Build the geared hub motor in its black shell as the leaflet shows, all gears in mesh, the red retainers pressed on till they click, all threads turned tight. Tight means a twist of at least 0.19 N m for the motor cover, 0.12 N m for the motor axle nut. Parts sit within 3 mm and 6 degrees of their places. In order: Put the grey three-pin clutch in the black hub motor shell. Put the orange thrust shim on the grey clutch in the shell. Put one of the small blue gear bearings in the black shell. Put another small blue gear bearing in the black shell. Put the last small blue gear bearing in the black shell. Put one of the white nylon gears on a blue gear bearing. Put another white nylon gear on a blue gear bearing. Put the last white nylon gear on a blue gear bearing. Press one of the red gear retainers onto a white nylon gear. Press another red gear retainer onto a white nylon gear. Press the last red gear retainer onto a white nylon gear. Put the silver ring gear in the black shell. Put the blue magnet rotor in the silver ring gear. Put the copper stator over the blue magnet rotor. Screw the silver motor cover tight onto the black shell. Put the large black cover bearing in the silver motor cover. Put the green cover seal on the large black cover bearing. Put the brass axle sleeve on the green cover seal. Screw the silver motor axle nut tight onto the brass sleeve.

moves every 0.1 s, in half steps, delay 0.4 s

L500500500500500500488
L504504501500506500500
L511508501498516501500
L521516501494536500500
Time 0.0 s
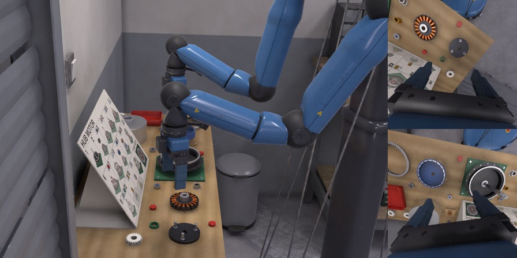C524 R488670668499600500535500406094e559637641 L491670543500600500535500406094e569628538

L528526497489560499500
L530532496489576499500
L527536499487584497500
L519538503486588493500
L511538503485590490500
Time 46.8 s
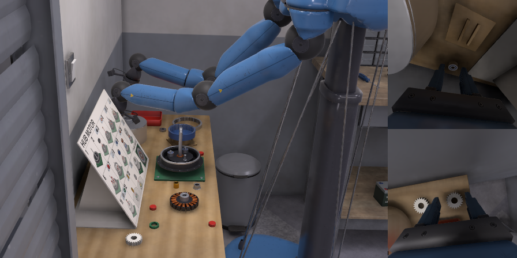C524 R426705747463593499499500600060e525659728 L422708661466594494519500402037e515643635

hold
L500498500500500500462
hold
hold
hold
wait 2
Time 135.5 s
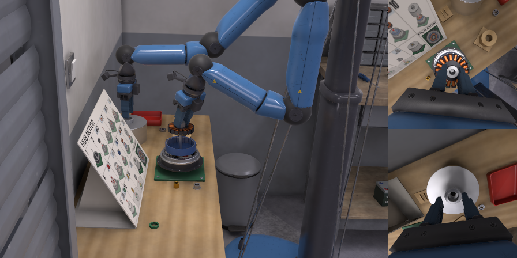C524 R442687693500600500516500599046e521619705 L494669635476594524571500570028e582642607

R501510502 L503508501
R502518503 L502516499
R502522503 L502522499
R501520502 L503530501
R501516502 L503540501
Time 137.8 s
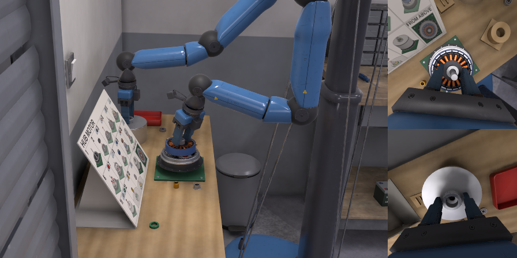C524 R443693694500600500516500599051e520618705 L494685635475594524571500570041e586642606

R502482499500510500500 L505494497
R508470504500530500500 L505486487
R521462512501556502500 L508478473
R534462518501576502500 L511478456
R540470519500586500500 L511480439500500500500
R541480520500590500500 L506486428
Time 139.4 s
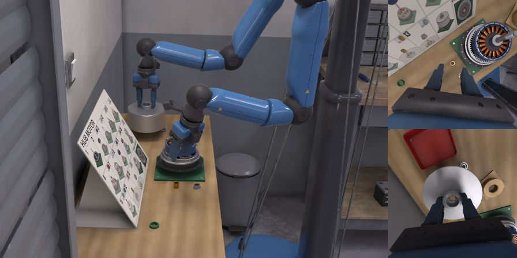C524 R460681703500600500599500483043e540632710 L493681601476594525571500570042e582642606

R532492514500592500500 L489504456
R532494514500594500500 L492502467
R530496516500594500500 L495500479
R530498516500592500500 L498500489
R531500517499592498500
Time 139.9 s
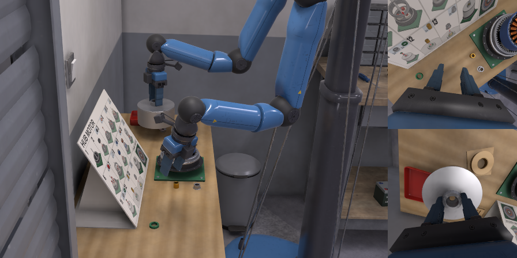C524 R469678706500600500540500408043e548636712 L487684579476594525571500570042e572641601

R530500518500592500500
R531500517500592500500
R531500517500592500500
R530502518500594500500
R530502518500592500500
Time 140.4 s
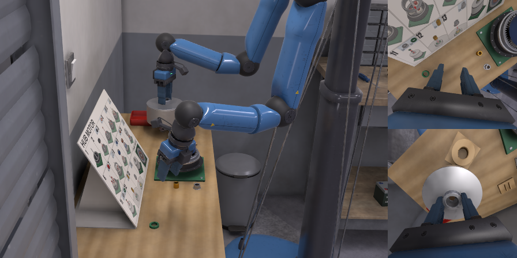C524 R478679710500600500452500412043e556638713 L486684574476594524571500570042e569641599

R531502520500590500500
R535504522500590500500
R535506522500592500500
R536506524500592500500
R539506524502592499500
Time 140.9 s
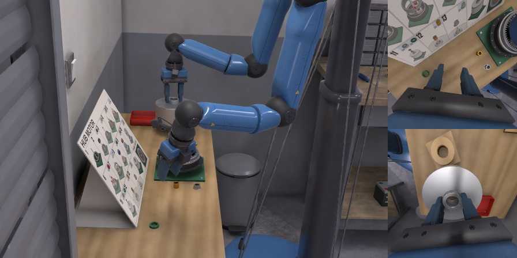C524 R485680715500600500403500475043e564640715 L486684574476594524571500570042e569641599

R540506526502586499500
R537508525500574500500
R531506520500556500500
R521504512500536500500
R512500506500518500500
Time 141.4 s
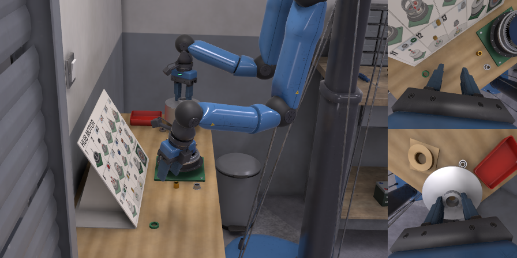C524 R496682722500600500425500567043e574642715 L486684574476594524571500570042e569641599

R504498502500506500500
hold
hold
hold
R503492501 L502494499
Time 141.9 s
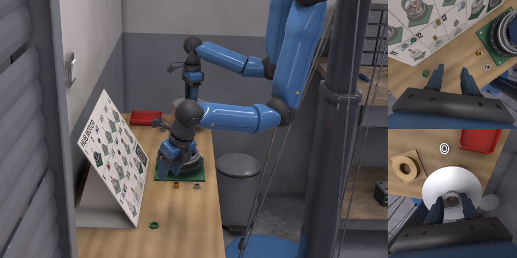C524 R503685727500600500464500593043e580642714 L486684574476594524571500570042e569641599

R503478501e500482500 L502480499e500482500
R502462499e500464500 L500464500e500464500
R500452500e500456500 L500456500e500456500
R502452499500502500500e500458500 L503456501e500458500
R500458500e500460500 L502460499e500460500
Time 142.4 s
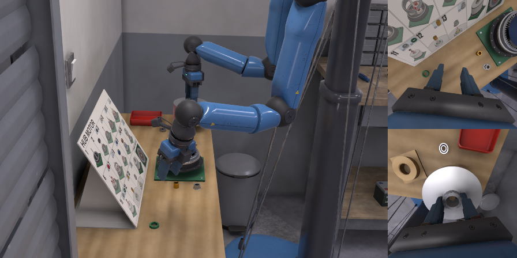C524 R503684727500600500464500593043e580642714 L486683574476594524571500570042e569641599

R500472500e500468500 L502474499e500468500
hold
L500500500
hold
hold
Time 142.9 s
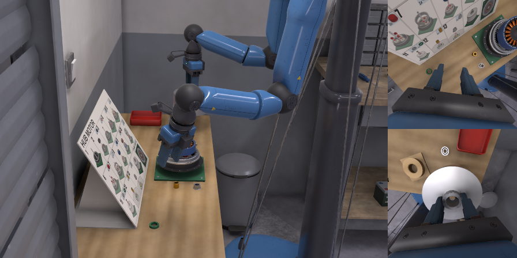C524 R503673727500600500465500594043e580631714 L486672574476594524571500570042e569630599

hold
B497500500
B486500500
B471500500
B460500500
B457500500
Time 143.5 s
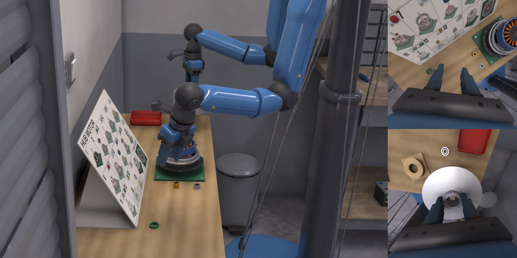C524 R503672727500600500465500594043e581629714 L486672574476594524571500570042e569628599

B462499500
B476499500
hold
hold
hold
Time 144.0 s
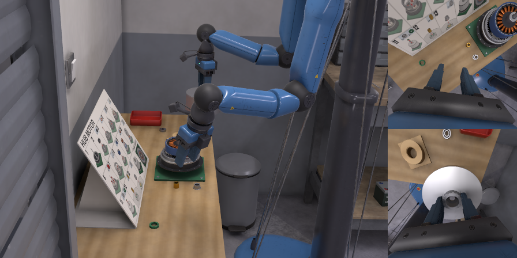C524 R516673727501600500465500594043e596629715 L498672574476594524571500570042e585628599

hold
hold
hold
hold
hold
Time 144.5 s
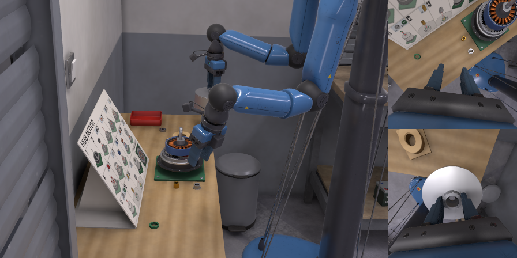C524 R524673728501600500465500594043e602629715 L506672574476594524571500570042e591628599

hold
hold
R492496488500492500500 B500500500
R493490476500482500500
R485486457500464500500
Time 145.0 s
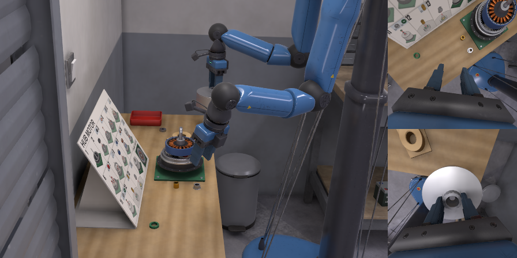C524 R526672728500600500465500594043e603629715 L509671574475594524571500570042e591628599

R471486440498444501500
R457486427498426501500
R453486425500416500500
R456484429500412500500
R461482432498410501500
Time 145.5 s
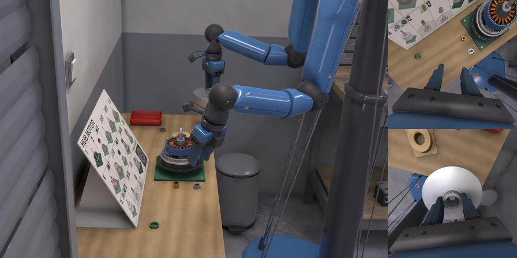C524 R523671722500600500451500587043e600629715 L508672574476594524571500570042e591628599

R464482437498410501500
R466482441498410501500
R466480443498410501500
R464480447500408500500
R462480448500408500500
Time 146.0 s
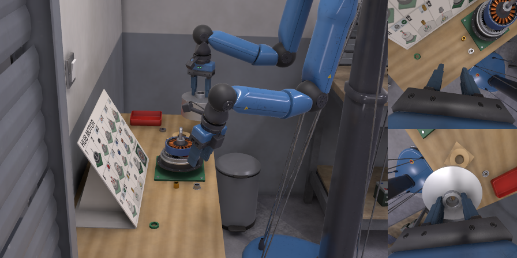C524 R510668703500600500403500524043e588628713 L507672574476594524571500570042e591628599

R463480450500410500500
R464478452498410501500
R465476453498408501500
R465476453500408500500
R465476453500408500500
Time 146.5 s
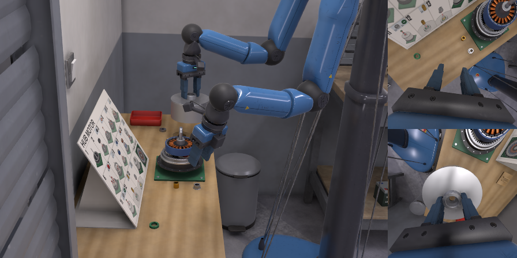C524 R500664687500600500420500440043e575625707 L508672574476594524571500570042e591628599

R464474455498408501500
R464474455498408501500
R465474453501408502500
R467472452501410502500
R469470448500410500500
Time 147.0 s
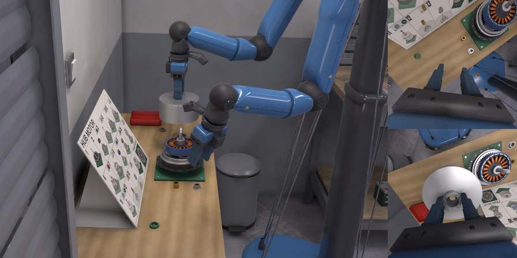C524 R490659674501600500497500400043e563619700 L508672574476594524571500570042e591628599

R472470446500408500500
R484470441498408501500
R498472438498410501500
R520480438500408500500
R541490440500408500500
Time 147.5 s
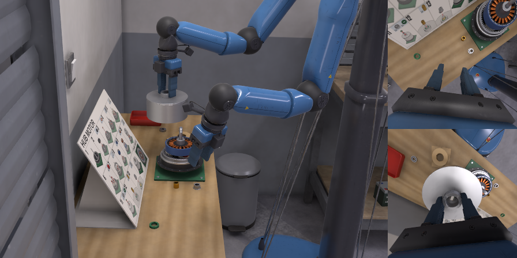C524 R481653662500600500570500429043e552610692 L508672574476594524571500570042e591628599

R557506446498412501500
R563522454500416500500
R553542468500426500500
R537556479500438500500
R520562491500458500500
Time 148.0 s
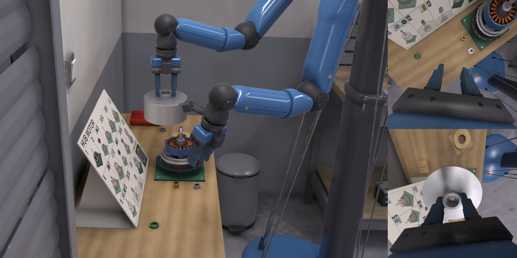C524 R482648643500600500598500520043e550605683 L508672574476594524571500570042e591628599

R508556497500478500500
R503540501
R501524502500498500500
R500510500
hold
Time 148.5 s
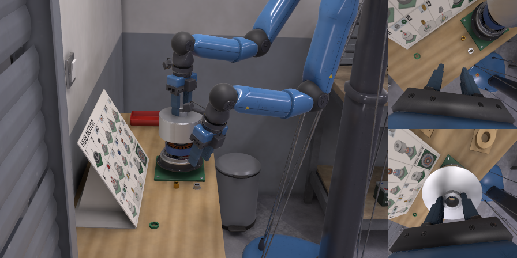C524 R494661635500600500566500575043e558611682 L508672574476594524571500570042e591628599

hold
hold
hold
R502500499
R502504499
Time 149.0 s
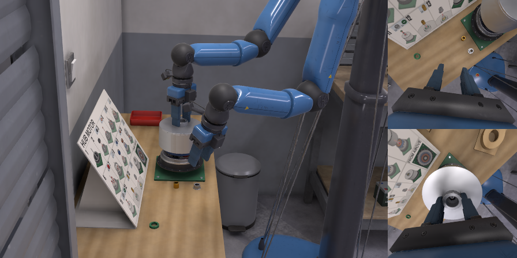C524 R494668635500600500563500577043e559611682 L508672574476594524571500570042e591628599

R502506499
R502506499
R502508499
R500512500
R500510500
R500504500
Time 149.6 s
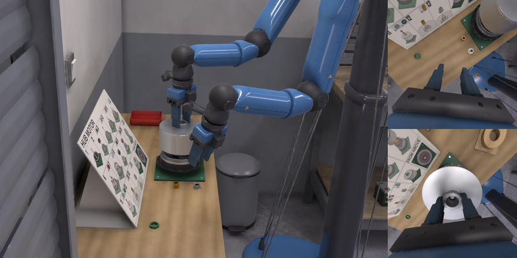C524 R494670634500600500563500577043e559611682 L508672574476594524571500570042e591628599

hold
R503498501
hold
hold
R500506500
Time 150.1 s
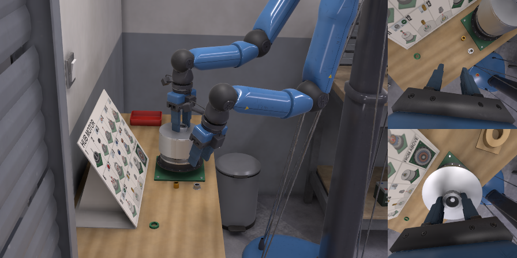C524 R494673634500600500563500577043e559611682 L508672574476594524571500570042e591628599

R500516500
R501518502
R500514500
R500508500
R500504500500506500500
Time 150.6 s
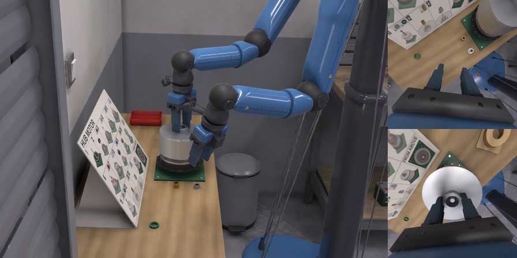C524 R494674634500600500563500577043e559611682 L508672574476594524571500570042e591628599

R502500499498532501500
R501500497498564501500
R501502497500590500500
R501502497500602500500
R501502497500608500500
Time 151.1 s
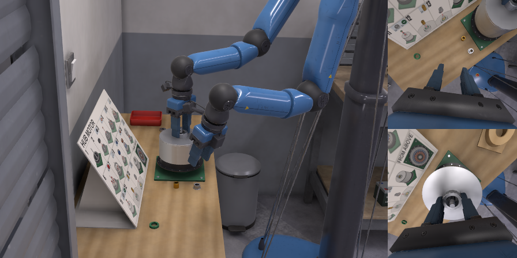C524 R494679635500600500565500576043e558610682 L508672574476594524571500570042e591628599

R499502498500608500500
R499502498501608502500
R499502498501608502500
R499502498500608500500
R499500498499608503500
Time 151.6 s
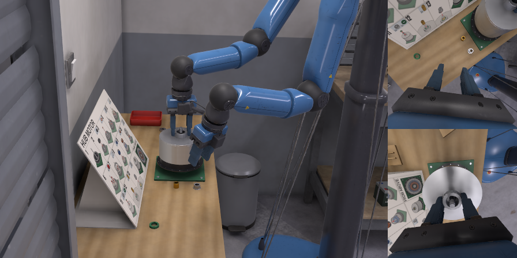C524 R494679635500600500599500512043e558610681 L508672574476594524571500570042e591628599

R500500500499608503500
R500500500500608500500
R500500500500608500500
R500500500500608500500
R500500500500608500500
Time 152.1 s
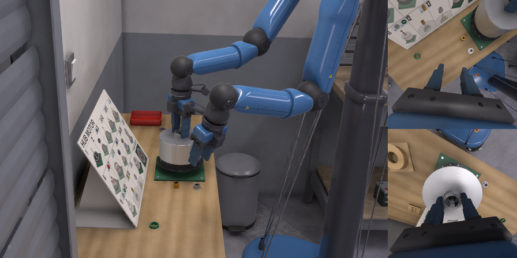C524 R494679635500600500559500420043e558610681 L508672574476594524571500570042e591628599

R500500500500608500500
R500500500500608500500
R502500499500608500500
R502500499500608500500
R502500499500608500500
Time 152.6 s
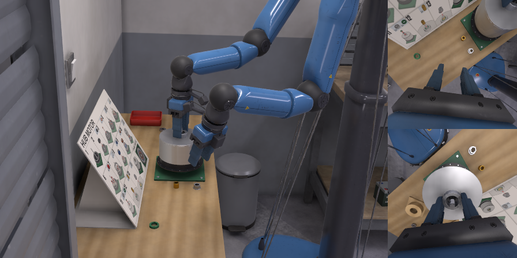C524 R494679635500600500450500414043e558610682 L508672574476594524571500570042e591628599

R502500499500608500500
R502500499500604500500
R502500499500590500500
R502500499500570500500
R502500499500540500500
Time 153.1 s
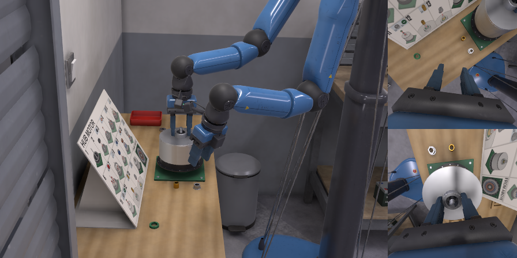C524 R494679635500600500400500502043e558610682 L508672574476594524571500570042e591628599

hold
hold
R502504499500500500510
hold
hold
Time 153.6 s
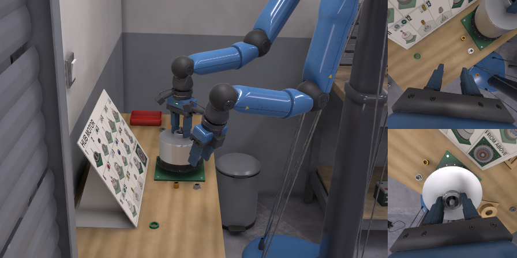C524 R494679635500600500428500569043e558611682 L508672574476594524571500570042e591628599

hold
hold
hold
R498498501500494500500
R499496503500466500500
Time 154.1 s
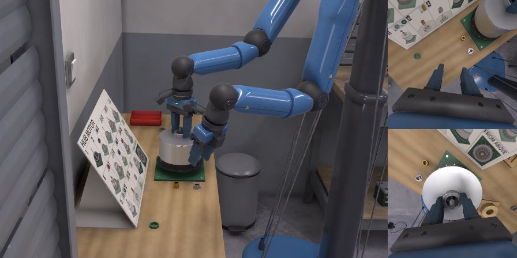C524 R494679635500600500428500569045e558610682 L508672574476594524571500570042e591628599

R501496502500434500500
R500498500500410500500
R497500499500396500500
R497500499500392500500
R500498500500390500500
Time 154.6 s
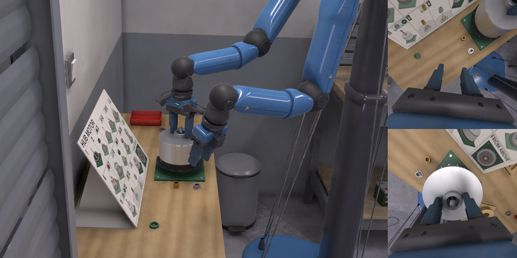C524 R494679635500600500416500555053e558610682 L508672574476594524571500570042e591628599

R500498500500390500500
R500500500500390500500
R500500500500390500500
R500500500500388500500
R500500500500388500500
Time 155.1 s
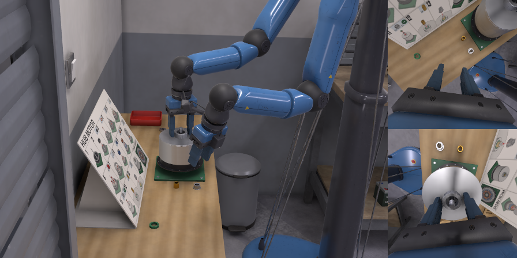C524 R494679635500600500409500458053e558610682 L508672574476594524571500570042e591628599

R502500499500390500500
R502500499500390500500
R502500499500390500500
R500498500500390500500
R500498500500390500500
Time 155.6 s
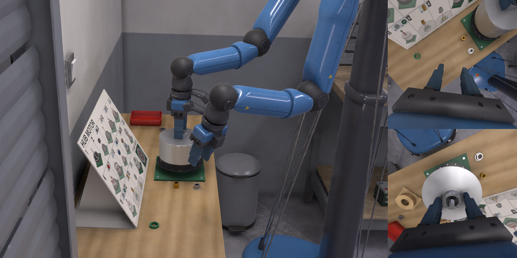C524 R494679635500600500493500400053e558610682 L508672574476594524571500570042e591628599

R502500499500390500500
R502500499500390500500
R502500499500388500500
R501500502500388500500
R501498502500390500500
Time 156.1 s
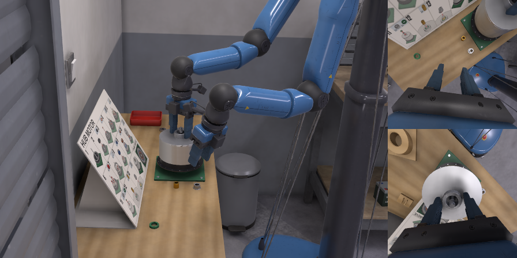C524 R494679634500600500584500445053e558610682 L508672574476594524571500570042e591628599

R501498502501390502500
R503500501501390502500
R503500501500394500500
R500500500500410500500
R498502501500434500500
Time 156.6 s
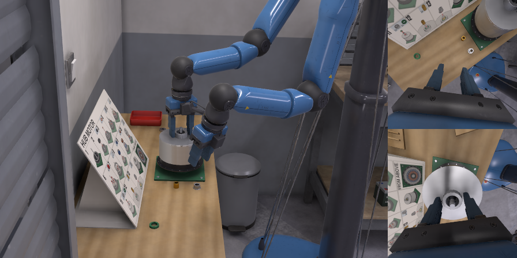C524 R494679634500600500588500547053e558610682 L508672574476594524571500570042e591628599

R500502500500464500500
hold
hold
hold
R500498500500500500460
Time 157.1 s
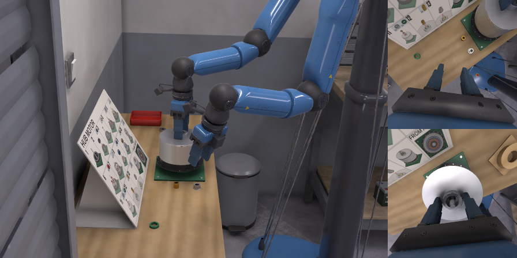C524 R494679634500600500526500597053e558610682 L508672574476594524571500570042e591628599

R500498500500500500460
R500500500500500500460
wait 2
R500498500498500501460
R500498500498500501490
R500498500500500500490
